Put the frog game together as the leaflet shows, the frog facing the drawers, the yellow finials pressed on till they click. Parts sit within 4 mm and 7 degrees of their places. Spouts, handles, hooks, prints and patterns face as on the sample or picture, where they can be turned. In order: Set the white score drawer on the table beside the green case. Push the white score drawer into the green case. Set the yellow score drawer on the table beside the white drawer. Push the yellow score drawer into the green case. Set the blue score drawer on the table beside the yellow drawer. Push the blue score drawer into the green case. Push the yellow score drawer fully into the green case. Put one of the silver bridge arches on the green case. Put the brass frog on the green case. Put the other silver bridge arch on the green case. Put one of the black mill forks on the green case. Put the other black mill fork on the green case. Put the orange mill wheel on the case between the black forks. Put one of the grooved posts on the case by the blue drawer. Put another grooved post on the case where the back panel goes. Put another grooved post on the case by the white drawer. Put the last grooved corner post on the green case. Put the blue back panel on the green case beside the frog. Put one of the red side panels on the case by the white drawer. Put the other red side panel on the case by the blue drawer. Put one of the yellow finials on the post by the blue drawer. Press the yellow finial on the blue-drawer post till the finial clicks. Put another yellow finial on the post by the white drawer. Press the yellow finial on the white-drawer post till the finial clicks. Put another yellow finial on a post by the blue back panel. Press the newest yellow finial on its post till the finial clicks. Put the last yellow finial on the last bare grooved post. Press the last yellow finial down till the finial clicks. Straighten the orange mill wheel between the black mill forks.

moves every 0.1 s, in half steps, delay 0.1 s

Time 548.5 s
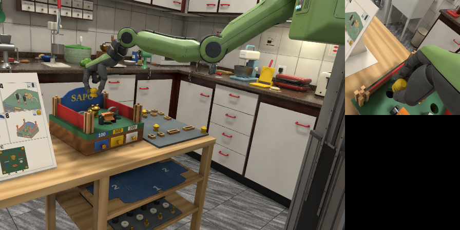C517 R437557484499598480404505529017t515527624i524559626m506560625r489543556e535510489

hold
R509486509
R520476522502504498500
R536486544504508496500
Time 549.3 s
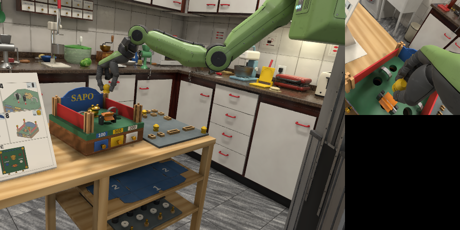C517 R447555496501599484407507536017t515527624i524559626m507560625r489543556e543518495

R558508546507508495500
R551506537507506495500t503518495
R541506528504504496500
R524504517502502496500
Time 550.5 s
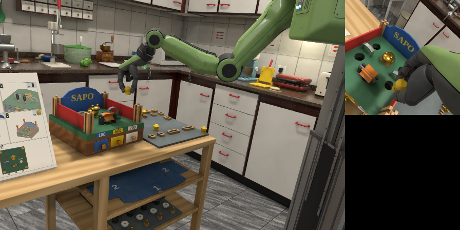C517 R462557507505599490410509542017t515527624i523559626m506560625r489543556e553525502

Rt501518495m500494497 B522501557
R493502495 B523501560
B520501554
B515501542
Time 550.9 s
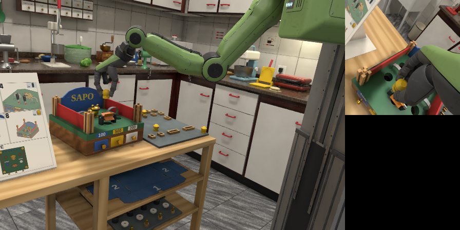C517 R445558481507599491404509527017t515527624i523559626m506560625r489543556e537525491

B509500524
R505498504
R504500506
hold
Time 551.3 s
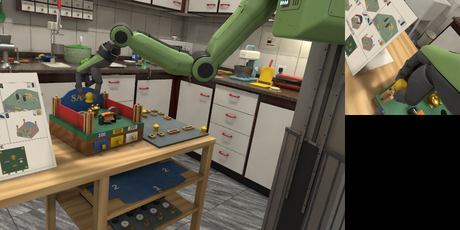C517 R438558465508599492402509519017t514527624i523559626m506560625r489543556e528525483

hold
hold
hold
R497514497
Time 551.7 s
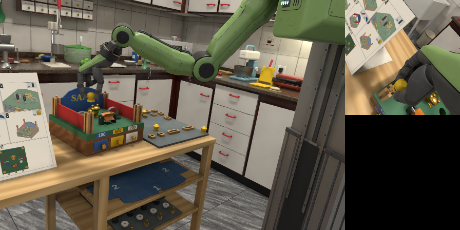C517 R439558467507599492402509520017t514527624i523559626m506560625r489543556e529525484

R495528496498498499500
R498532495
R499526497
R500514500
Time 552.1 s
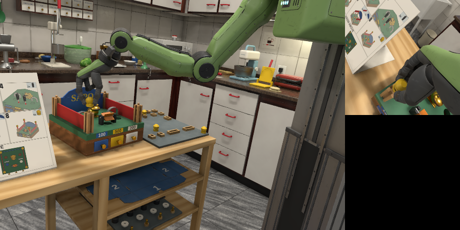C517 R438562466508599491402509519017t514527624i523559626m506560625r489543556e529525483

hold
hold
R502502501500498500500
R503502499
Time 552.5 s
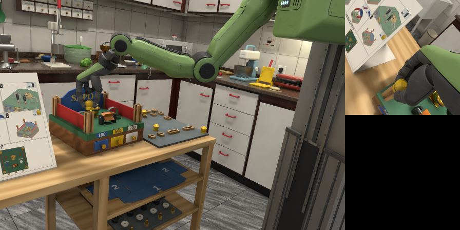C517 R438564466508599491402509519017t514527624i523559626m506560625r489543556e530526483

R501504498
R501504498
R500506500
R500506500
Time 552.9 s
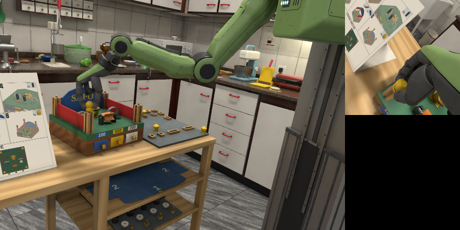C517 R439565466508599492402509518017t514527624i523559626m506560625r489543556e530526483

hold
Rt503514496i499491496m500495498
Ri499491497
Rm500496499
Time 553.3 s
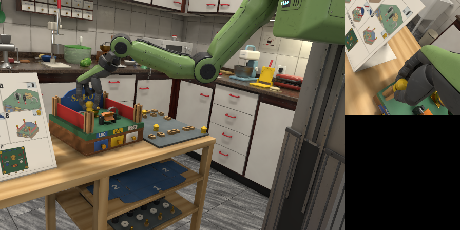C517 R439566466508599491402509518015t515529624i523558625m506559625r489543556e530526483

R500502500500498500500t502514496i498491497
R501504498503494503500
R501506498504490508500
R503506499504488508500t502515496i498490496m500495498
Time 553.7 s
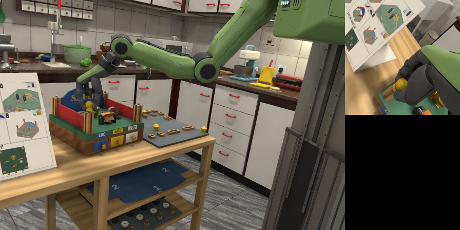C517 R439566466507599492402508516015t515529624i524558626m506559625r489543556e530526483

R503508499505488508500t502516495i498489496m500494498
R503510497505488508500
R503510497504490508500m500495498
R503510499502494505500
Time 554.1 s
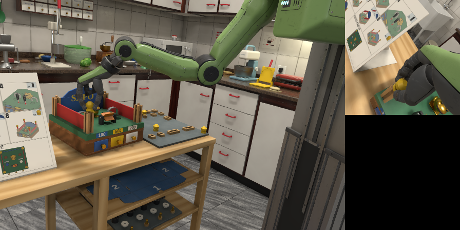C517 R439566465500600496400501508015t515528624i524557625m506559625r489543556e533528484

hold
hold
R501500498
R502494501500500500500
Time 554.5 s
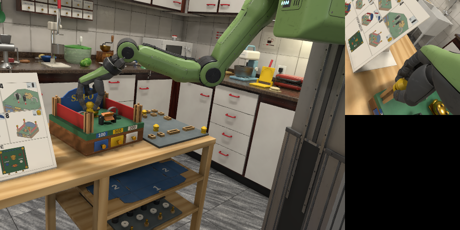C517 R439566465498600497400498505014t516528624i524557625m506559625r489543556e535529484

R500492500
R498494499
hold
R498498499
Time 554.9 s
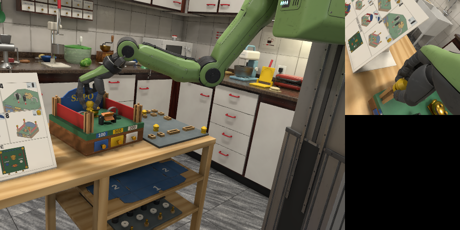C517 R439565465498600497400498505015t515529624i524558625m506559625r489543556e535529484

hold
hold
R500500500501498503500
R502502501
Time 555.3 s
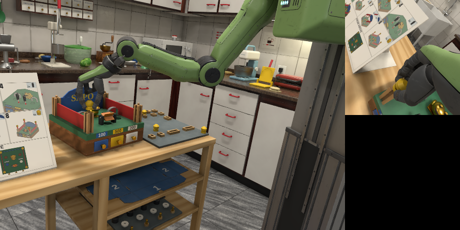C517 R438565465498600497400498505015t515529624i524558625m506559625r489543556e535529484

R502504501502498501500
R500504500
R501506498
R501506498
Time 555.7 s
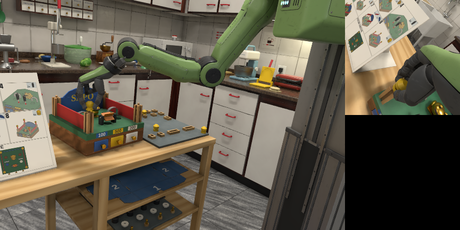C517 R439565466497600498400497503015t515529624i524558625m506559625r489543556e535529484

hold
R500504500500500500500
hold
hold
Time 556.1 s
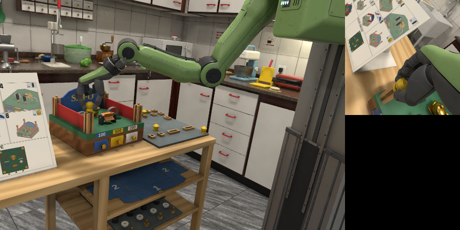C517 R439566465496600498400496503015t515529624i524558625m506559625r489543556e535529484

R500508500
R500510500499500502500
R500512500
hold
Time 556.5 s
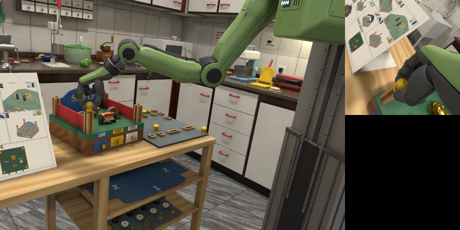C517 R439566465495600498400495503014t515529624i524557625m506559625r489543556e535529484

R500510500501500498500
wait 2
R500502500499502497500
R500494500497506497500t501516496i497490496m500496499
R499494502
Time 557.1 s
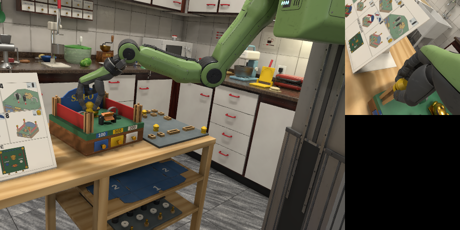C517 R439566465496600497400496504014t515529624i524557625m506559625r489543556e535529484

R499494502t501514497i498491497
Ri498491497
Rt502514496
hold
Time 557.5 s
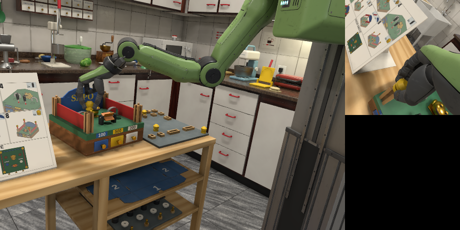C517 R439565465496600497400497506015t514529624i524558626m506560625r489543556e535529485

hold
R499500497504494501500
R499500496508490503500
R501504496506492502500
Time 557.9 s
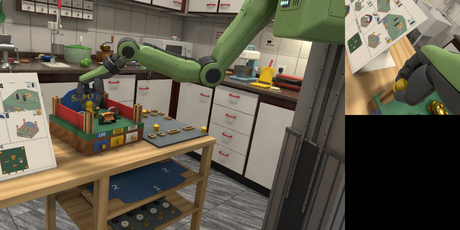C517 R438565465496600498400496504015t514529624i523558626m506560625r489543556e535529485

R501506498
R500506500
R500506500500500500500
hold
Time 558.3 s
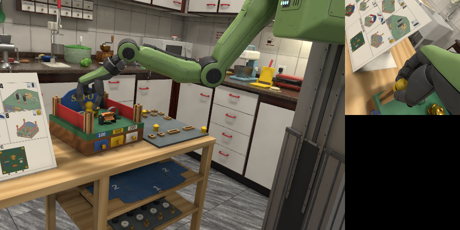C517 R438566465495600500400495500015t514529624i523558626m506560625r489543556e535529484

hold
R500500500t502516495i498489496m500494497
R500496500498502499500
R500496500t502513496i498491496m500495498
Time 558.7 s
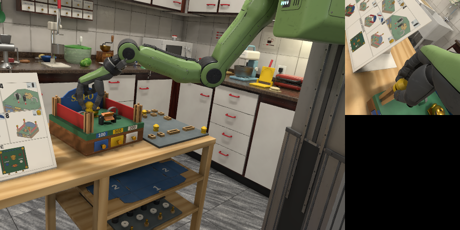C517 R438566465495600500400495500015t514529624i523558626m506560625r489543556e536529484

R500496500499500502500
hold
R502498501500500500500i499491497
hold
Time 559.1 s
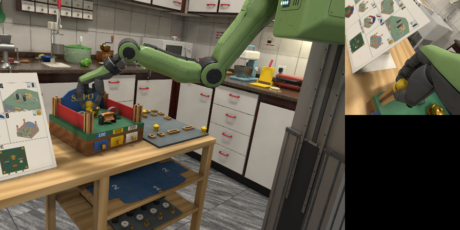C517 R438565465494600499400494501015t515529624i523558625m506560625r489543556e536529484

hold
R500502500
R500504500502498501500
R500504500
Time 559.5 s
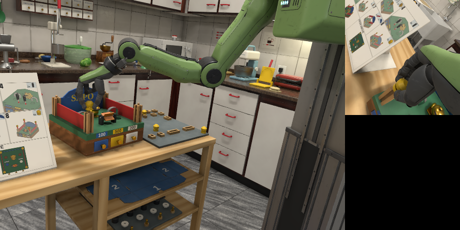C517 R438565465495600499400495501015t515529624i524558625m506560625r489543556e536529484

R500506500
R500506500
R501506498
hold
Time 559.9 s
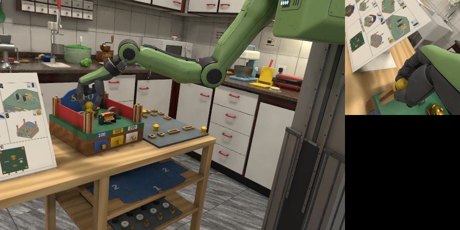C517 R438566465494600500400494500015t515529624i524558625m506560625r489543556e536529485

Rt502516495i498490496m500494497
hold
Rt503516496m500494498
hold
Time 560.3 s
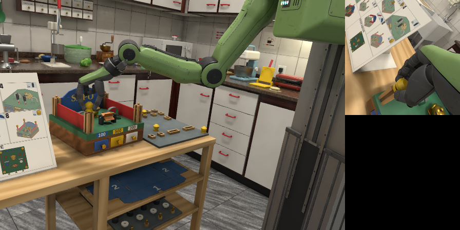C517 R438566465494600500400494500014t514529624i524558625m507559625r489543556e536529484

R500500500498504499500
R500496500496508501500
R500496500496506501500
R500496500t502511497i498493497m500496498
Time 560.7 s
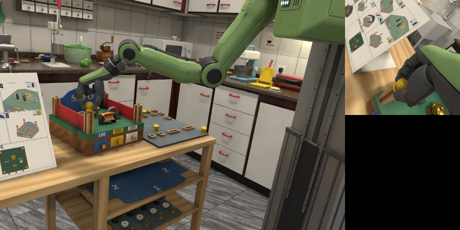C517 R438566465494600498400494503015t515529624i524558625m507560625r489543556e536529485

hold
hold
hold
R498500499505494498500
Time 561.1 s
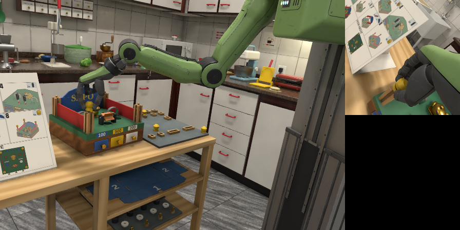C517 R438566465494600497400494504015t515529624i524558625m507560625r489543556e536529485

R498502499510490497500
R500504500
R500506500
R500506500
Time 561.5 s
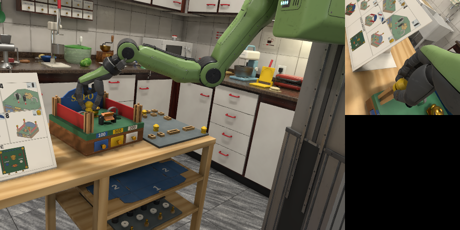C517 R438566465495600501400495499015t515529624i524558625m507560625r489543556e535529484

R500506500
hold
hold
hold
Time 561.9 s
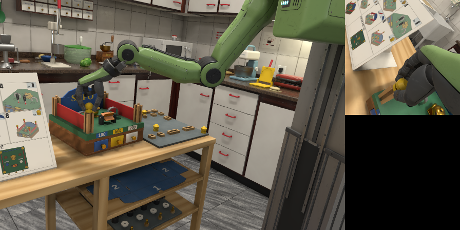C517 R438567466496600501400496499015t515529624i524558625m507560625r489543556e535529484

R501504498502498501500
R501506498
hold
R502504501500500500500
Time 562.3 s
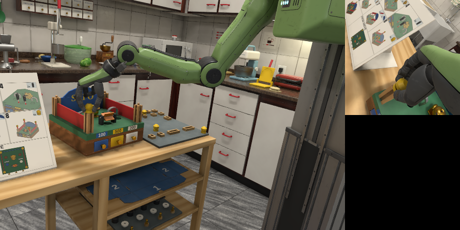C517 R438568465495600501400495498015t515529624i524558625m507560625r489543556e535529484

hold
Rt502512497i498492498
R500502500t501509498i498494499
Rt500503499i499498499m500499499
R498502499t500499500i500501499m500501500
Rt500498500i500502499m500502500
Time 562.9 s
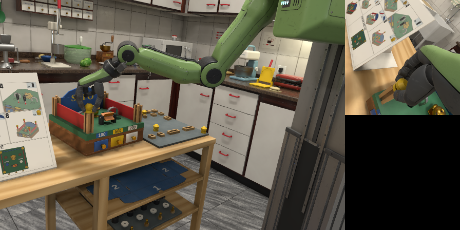C517 R438568465495600501400495498016t515528624i523559626m507560625r489543556e536529484

R500500500t500497500i500503500m500503500
Rt500496500i500504500m500504500
Rt500493500i500511500m500510500r500498504
Rt500497500r501497506
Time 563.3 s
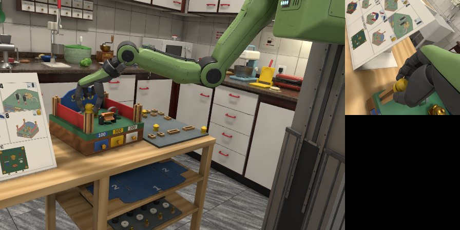C517 R438568465495600501400495498023t515525624i524562625m507563625r489543556e535529484

Rr501498507
R500498500t500506500i500497500m499496500r500500507
R500486500i500497500m499496500
R500472500t500505500i500497500m500496500r500500502
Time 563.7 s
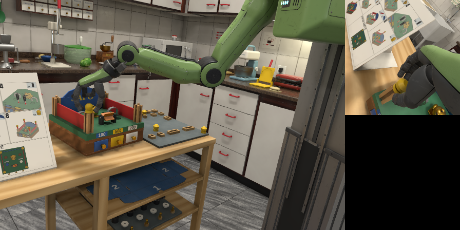C517 R438568465495600501400495498033t515523624i524571625m507571625r490540564e535529484

R498464499t500504500i500497500m500496500
R500466500500502500500m500496500
R500478500t500503500i500497500m500496500
R502492501499504497500t500503500i500497500m500496500
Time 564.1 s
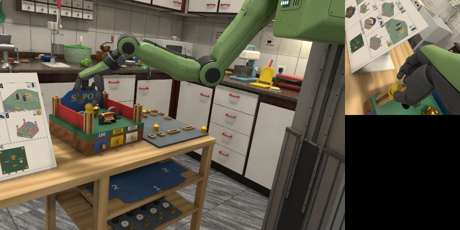C517 R438561465495600502400495498022t515528624i524566625m506565625r490540566e534529484

R502498501498504495500t500503500m500496500
R502498501498504493500t500503500i500497500m500496500
R504500499498504495500t500504500i500497500m500496500
R504502499499504497500i500497500m500496500
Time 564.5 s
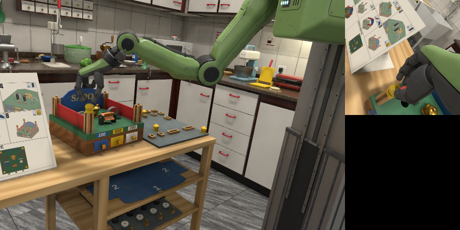C517 R439560466498600501400498501014t515532624i524563625m506560625r490540566e533528484

R502504501499502497500t500504500i500497500m500496500
R500508500501500498500t500504500i500497500m500496500
R501512503501500498500t500504500i500497500m500496500
R503516503501500498500t500504500i500497500m500496500
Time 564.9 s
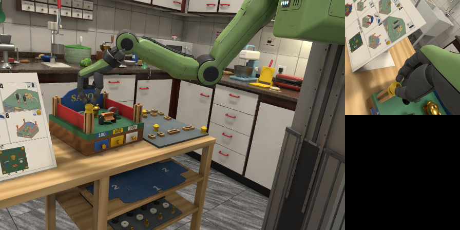C517 R439561466500600500400500503006t515536624i524559625m506555625r490540566e533528484

R503524503501500496500t500504500i500496500
R506532502t499505500m500498501
Rt499501500i500501500m500501501
R504530499t500506498i499497499m500500499r500500499
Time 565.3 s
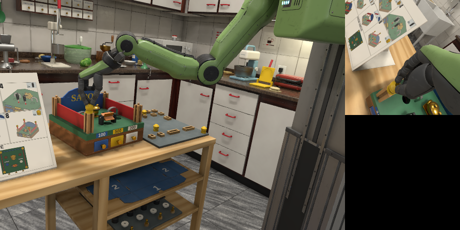C517 R439562466500600500400500503000t516540625i524557626m506550624r490540566e533528484

R502530501500500494500r500500498
R504528501r500500497
hold
R506526502
